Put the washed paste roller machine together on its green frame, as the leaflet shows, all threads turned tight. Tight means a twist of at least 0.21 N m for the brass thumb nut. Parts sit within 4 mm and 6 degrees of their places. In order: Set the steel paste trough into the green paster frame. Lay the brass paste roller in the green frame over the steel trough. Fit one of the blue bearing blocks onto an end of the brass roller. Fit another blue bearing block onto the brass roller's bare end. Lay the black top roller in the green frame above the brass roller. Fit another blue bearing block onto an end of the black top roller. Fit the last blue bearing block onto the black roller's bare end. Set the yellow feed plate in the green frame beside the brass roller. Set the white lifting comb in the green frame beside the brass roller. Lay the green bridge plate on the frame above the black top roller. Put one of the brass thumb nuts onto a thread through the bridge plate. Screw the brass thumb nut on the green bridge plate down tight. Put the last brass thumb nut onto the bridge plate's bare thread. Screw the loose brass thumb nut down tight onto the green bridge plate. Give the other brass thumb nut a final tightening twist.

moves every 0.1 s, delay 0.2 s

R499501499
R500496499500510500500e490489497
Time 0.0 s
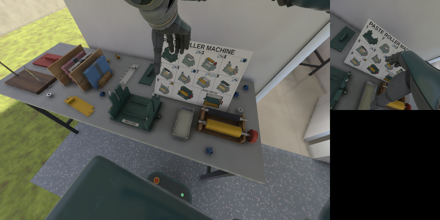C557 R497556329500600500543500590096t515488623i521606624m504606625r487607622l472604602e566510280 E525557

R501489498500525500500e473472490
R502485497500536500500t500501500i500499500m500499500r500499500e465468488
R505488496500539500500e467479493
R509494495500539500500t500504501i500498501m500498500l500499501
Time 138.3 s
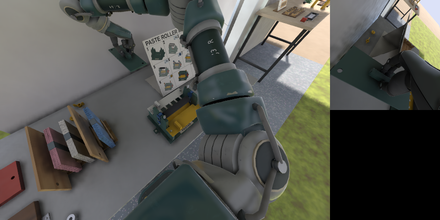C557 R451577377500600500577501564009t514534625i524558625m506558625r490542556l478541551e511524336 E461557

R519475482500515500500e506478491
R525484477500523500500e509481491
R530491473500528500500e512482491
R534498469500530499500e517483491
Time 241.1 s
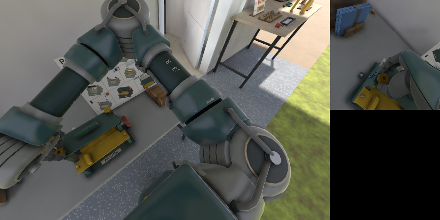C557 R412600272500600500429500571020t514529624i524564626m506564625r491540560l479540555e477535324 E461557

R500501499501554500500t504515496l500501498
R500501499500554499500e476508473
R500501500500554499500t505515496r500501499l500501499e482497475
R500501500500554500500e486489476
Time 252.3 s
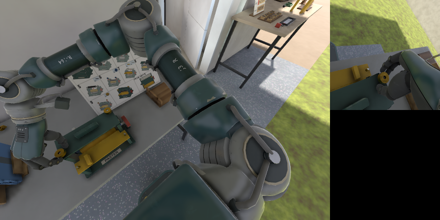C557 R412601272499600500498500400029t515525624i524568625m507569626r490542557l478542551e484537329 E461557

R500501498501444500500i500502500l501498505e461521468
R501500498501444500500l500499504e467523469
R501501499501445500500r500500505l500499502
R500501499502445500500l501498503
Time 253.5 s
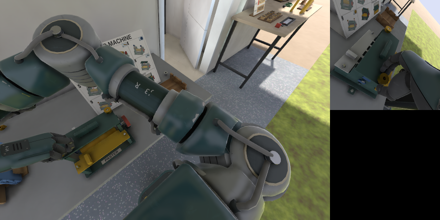C557 R412601272500600500567500575030t515524624i524569625m506569626r490541566l479539559e456537302 E461557

R501501499500445500500e518495523
R501500499500445501500e522502529
R501501499500445501500e526510534
R500500499500445500500
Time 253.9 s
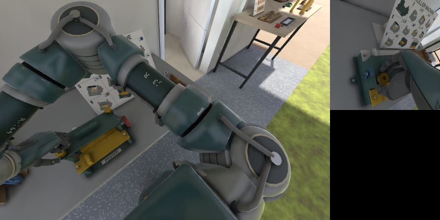C557 R412601272500600500492500600030t515524624i524569625m506569626r490541566l479539559e462534309 E461557

R501501499500445500500e537509536
R501500500500445501500
R501501500500445501500
R500500499500445500500t500501500m500498499
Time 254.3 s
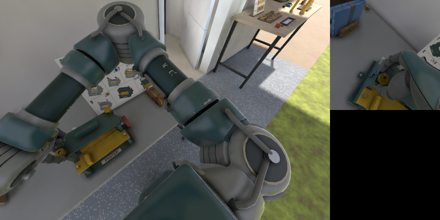C557 R412601272501600500423500563030t515524624i524569625m506569626r490541566l479539559e474537323 E461557

R500501500500452500500t500504500i500497500m500494499
R500501501499462501500t500504500m500495500
R500501500499477501500t500504500i500496500m500501500
R499501499499490500500t500504500i500496500
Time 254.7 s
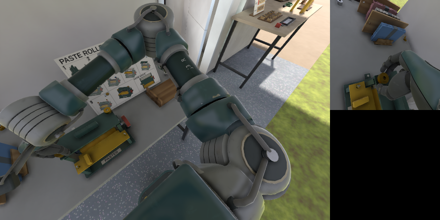C557 R412601272500600501400500495026t515527624i524568625m507566625r490541566l479539559e490541334 E461557

R499501499500498500500t500499500
Ri500496500
R500501499t500503499i499500500m500499500
Rt500509498i499499499m500497499r500500499l500500499
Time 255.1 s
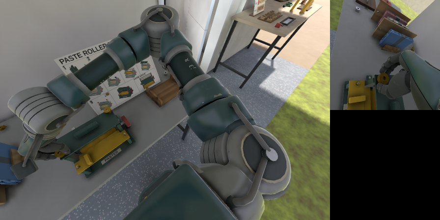C557 R412601272500600500402500480024t515527625i524564625m507568625r490541566l479539559e494542336 E461557

R500501499500509500500t500510498r500500497l500500497
R500501499500521500500i500498499l501500497
R499501498500536499500t500509498i500496499m500498499r500500497
R499501499500548499500t501510498i499495499m499496499r500500497l501501498
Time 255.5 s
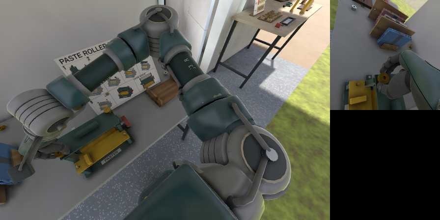C557 R412601272500600500401500489021t515529624i524565625m507566624r490541564l479539557e493542336 E461557

R499501499500554500500t502511497i499495499m499495499l500500498
R499501499501555500500t503513497i499495499r500500497l500500498
R499501499501556500500t503515496i499494498m500495498l500500498
R500501500501556499500m500495498r500501497l500501498
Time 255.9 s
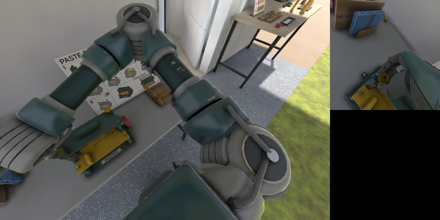C557 R412601272500600499416500554020t514530624i524564625m506566624r490540560l479540555e481540329 E461557

R500501500501556499500l500501498
R500501500501556499500e470508469
R501501500500556499500r499501499l500501499e476498470
R501501500500556499500e482491473
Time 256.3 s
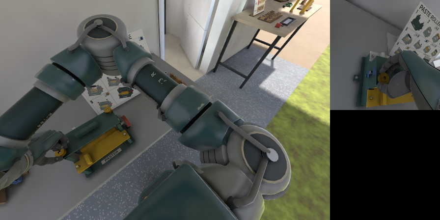C557 R412601272499600500481500598020t515530624i524563624m506565624r490541557l479541552e465541315 E461557

R501501500500556499500e486489476
R501501500500556499500r500501499e489494481
R501501500500556500500e493500489
R501501499500556500500
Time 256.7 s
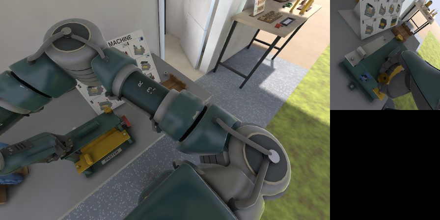C557 R412601272500600500558500581020t515530624i524563624m506565624r490542557l478542551e457539304 E461557

R502501499500556500500
R502501499499556500500
R502501499499556500500
R502501499499556500500
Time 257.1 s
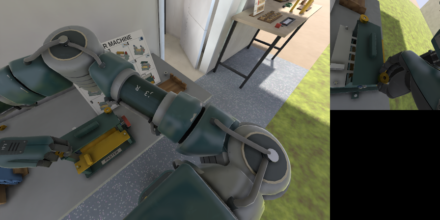C557 R412601272500600501599500513020t515530624i524564624m506565624r490543556l478542551e456541303 E461557

R501501499500555500500e523500529
R501501499500555500500
R501501498499556500500
R501501499499556501500t502511497i499495499m500496499
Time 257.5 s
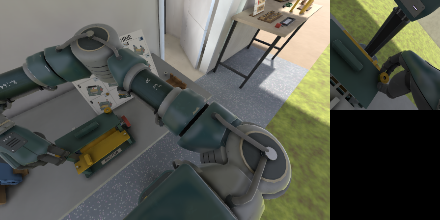C557 R412601272500600501578501438020t515530624i524564624m506565624r490543556l478542551e462544312 E461557

R501500498500555501500t502510497i499496499m500497499e541487531
R501500498500555500500
R500500498499556500500t502511497e539470517
R500500498499555501500t502513496i499495499m500496498
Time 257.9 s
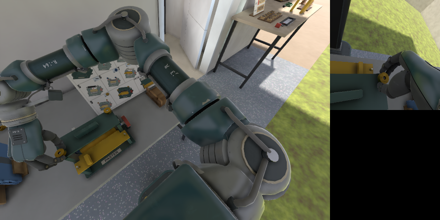C557 R412601272500600501509501400020t515529624i524564625m506565624r490543556l478542551e477540326 E461557

R500500498500548501500t502515496i499494499m500495498
R500500498500538501500t502513496
R499500498500524501500t501506498i500498499m500498499
Rt501499500i500501500m499500500
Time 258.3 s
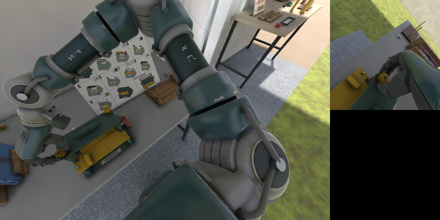C557 R412601272501600501439501421020t514530624i524564625m506566624r490543556l478542551e490525329 E461557

R499501499500493500500t501499500i500502500m500501500
R499501499500479500500t501499500i500503500m500502500
R499502500500465500500t500499500i500503500m500503500
R500502500500454500500t500498500m500502500
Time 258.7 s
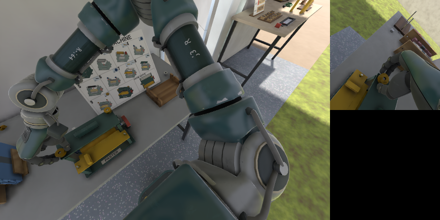C557 R412601272500600500435500424023t515527624i524565625m506566624r490543556l478542551e491518326 E461557

R500502499500448500500t499499500m501500500
R500501498500446500500t500498500i500501500m500500501r500499502l500499501
R500500498500446500500i500501500m500501501
R500501499501446500500i500502500r500498506l501498505
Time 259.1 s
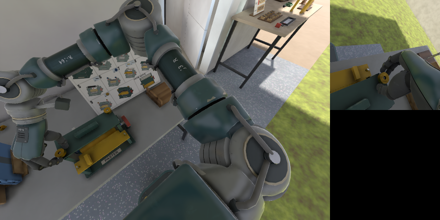C557 R412602272500600500496500400028t515525624i524567625m506568624r490543556l478542551e484537330 E461557

R500501498501445500500r500499504l501499504e461520469
R500501498501445499500e465523468
R500501499501446499500r500500502l500500502
R500501499501446500500
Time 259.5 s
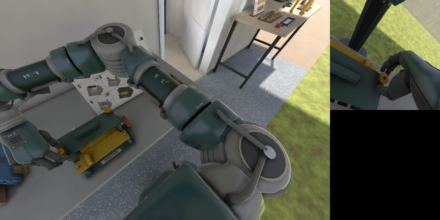C557 R412601272499600499568500427030t515524624i524569625m506569625r490541562l479540556e468546319 E461557

R500500499502446500500r500500502l500500502e481489472
R500500499502446500500r500500502l500500502e486477474
R500500499501445500500r500500502e492471479
R501501499501445500500r500500502
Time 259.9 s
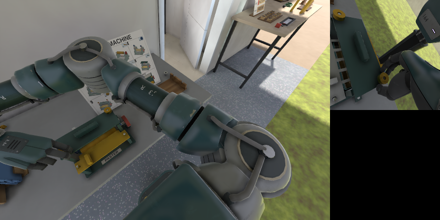C557 R412602272500600499600500496030t515524624i524569625m506569625r490541564l478539558e458548307 E461557

R501501500501446500500l501500501
R501501499500446500500
R501500499500446500500e508493510
R500500499500446501500
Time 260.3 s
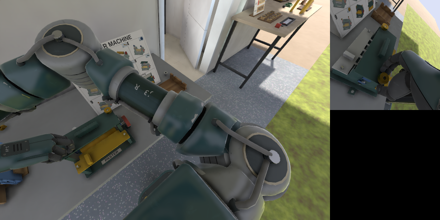C557 R412602272500600500573500568030t515524624i524569625m506569625r490540566l479539559e456539302 E461557

R500500499500447501500e515491518
R501500499500447500500e519501526
R501500499500446500500e523507531
R501501500500446500500e529507535
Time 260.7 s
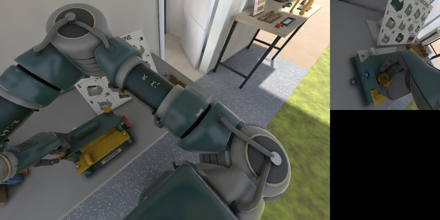C557 R412601272500600500503500600030t515524624i524569625m506569625r490541566l479539560e460535307 E461557

R501500499500446500500e534506536
R501501499500447501500e537508534
R501501499500447501500
R501501499500446500500t500501500m500499500
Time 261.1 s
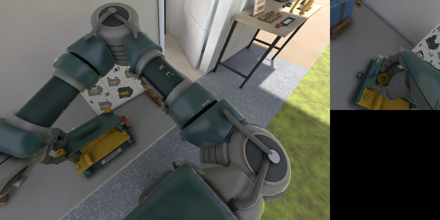C557 R412601272501600500431500572030t515524624i524569625m506569625r490541566l479539560e472538321 E461557

R500500500500453500500t500505500i500496500m500495500
R500501500500463501500
R500501500499478501500t500504500m500495500
R500501500499491500500t500499500i500496501m500501500
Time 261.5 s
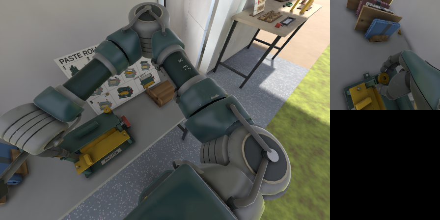C557 R412601272500600501400500509025t515527624i524567625m506567625r490541566l479539560e487540332 E461557

hold
Ri500495500
R500501499t500504499i499498499m500497499
R500501499500509500500t500508498i499497498m500495498r500500497l500500498
R500501499500521500500
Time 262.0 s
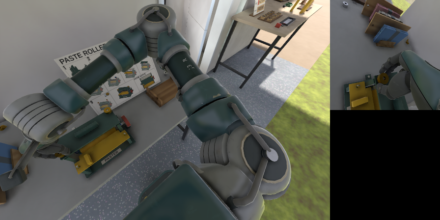C557 R412601272500600500400500495024t515527624i524563626m506567626r490541566l479539560e492541335 E461557

R500501499501535500500t501508499i499496499m500496499r500500497l500500497
R500501499501546499500t501509498i499495499m500495499r500500497
R500501499500552499500t501510498i499494499r500500497l501501498
R500501499500554500500m500494498r500500497l501501498
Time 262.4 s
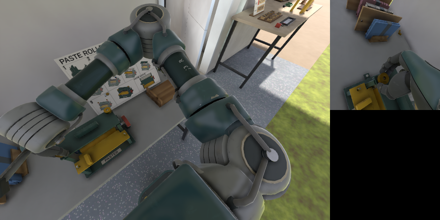C557 R412601272500600500403500523021t515529624i524563625m506565625r490540563l479539557e486541332 E461557

R500501499501554500500t501512497i499494498r500500497l500501498
R500501499501554500500t501514496i499493497m499493497l500500498
R500501499500554500500t502515496r500501497l500500498
R501501499500554499500t502514496i499494498l500501498e475503471
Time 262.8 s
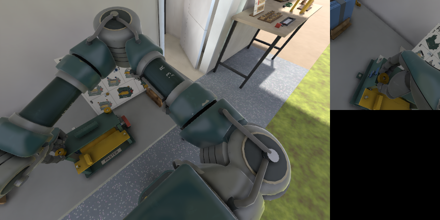C557 R412601272500600500446500584020t515529624i524563625m507565625r490541560l479540554e470540320 E461557

R501501499500554499500l500501498e480496473
R501501499501554500500t502514496r499501499e485491476
R501501500500554500500i499493498e489490480
R501501500500554500500m500492497r500501499e492494485
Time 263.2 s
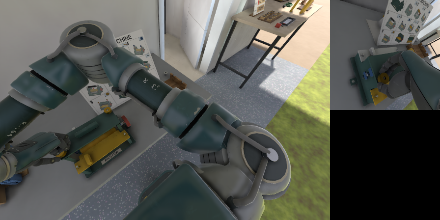C557 R412601272500600500522500598019t515530624i524563625m506565625r490541557l478541552e459541308 E461557

R501501499500554500500t501514496r500501499
R501501499500554500500
R501501499500554500500
R501501499500554500500t501512497m500493498
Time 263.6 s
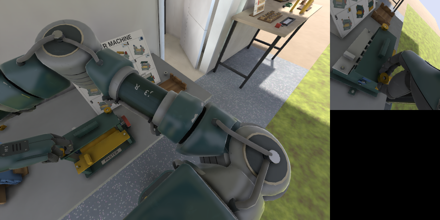C557 R412601272500600501585500553019t516530624i524563625m506565625r490542556l478541551e456539302 E461557

R501501499500554500500t500509498i499495499m500495499e512503519
R501501499500554500500
R501501499500554500500
R501501499499554501500m500494498e528497533
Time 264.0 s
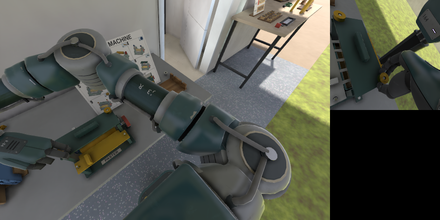C557 R412601272500600501597500477020t515529624i524563625m506565625r490543556l478541551e458543307 E461557

R500501499500554501500
R500501499500554500500
R500501499500554500500
R500501499499554501500
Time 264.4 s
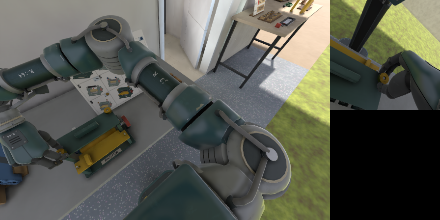C557 R412601272500600501552501415020t515529624i524563625m506565625r490543556l478541551e469542320 E461557

R500501499500554501500t501511497
R499501499500553501500t501512497
R499500499499546501500
R499500499499537501500
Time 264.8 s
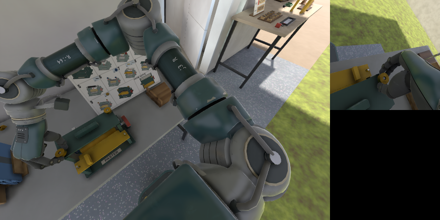C557 R412602272500600501476501403020t515529624i524563625m506565625r490543556l478541551e485534329 E461557

R499501499500523500500t501505499i499498500m500497499
Rt500499500i500500499m500500499
R499501499500493500500t500499500i500501500m500501500
R500501499500479500500t500499500i500502500m500502500
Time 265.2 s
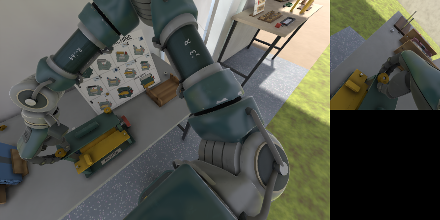C557 R412602272500600500430500429020t515529624i524563625m506565625r490543556l478541551e491517325 E461557

R500502500500465500500t500498500i500503500m500503500
R500502499500453500500t500496500i500504500m500504500
R500502499500446500500
R500501498500443500500t500499500
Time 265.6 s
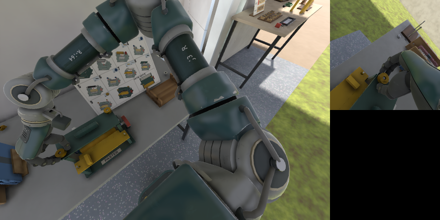C557 R412602272500600501444501417024t515527625i524565625m507566625r490543556l478541551e489528330 E461557

R500501498500443500500i500502500r500499502l500499502
R500501498500444500500i500501500
R500501498501444500500i500501500r500498503l501498502e461521468
R500501498501443500500r500500502l500500502e465521467
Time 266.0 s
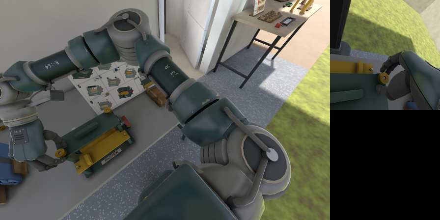C557 R412602272500600500529500404031t515524625i524569625m507570625r490542556l478541552e475542325 E461557

R500501499501443500500r500500503l501499502
R500501499502444500500r500500504l501499502
R500501499502444500500r500499504l501499502e481484471
R500501499502444500500l500500503e487475475
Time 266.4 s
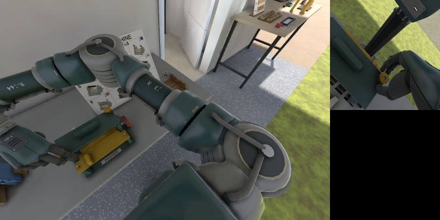C557 R412602272499600499590500456031t515524624i524570625m507570625r490541560l478540554e461549312 E461557

R500500499501443500500r500500502e494473482
R501500499501443500500r500500502
R501501499501444500500l500500501
R501501499500444500500l500500501e506495508
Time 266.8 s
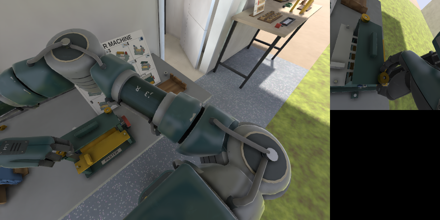C557 R412602272500600500594500535031t515524625i524570625m507570625r490540564l479539558e456541302 E461557

R500500499500444500500r500500501
R501500500500444500500
R501500499500444500500e519497525
R501501499500444500500e523510533
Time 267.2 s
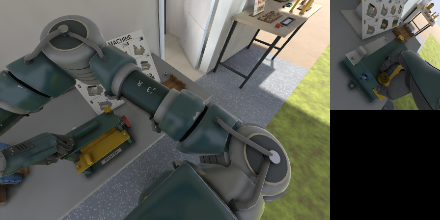C557 R412602272500600500538500593031t515524625i524570625m507570625r490540566l478539559e458537304 E461557

R501501499500445501500l501500501e528515537
R501500499500445501500
R501500499500444500500
R500500499500444500500t500502500i500499500m500499500
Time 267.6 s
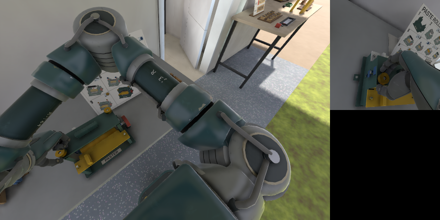C557 R412602272500600500458500591031t515524625i524570625m507570625r490540566l479539559e467538317 E461557

R501501500500451500500t500505500i500495500m500495500
R501501500500462501500t500505500
R500501500500477501500t500505500i500495500m500495500
Rt500502500i500499500m499500500
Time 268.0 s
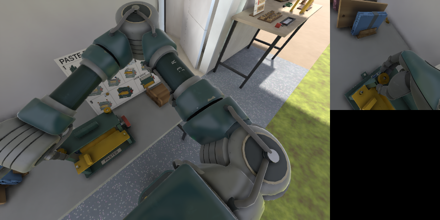C557 R412602272501600501406500535027t515526625i524568625m507568625r490540566l479539560e483539330 E461557

R499501499499498500500t500505498i499497499m500498499r500500499l500500499
Rt500511497i499495499m500495498r500500497l500500498
R500501499t501513496i499494498l500500497
Rt501511497i499496499r500500497
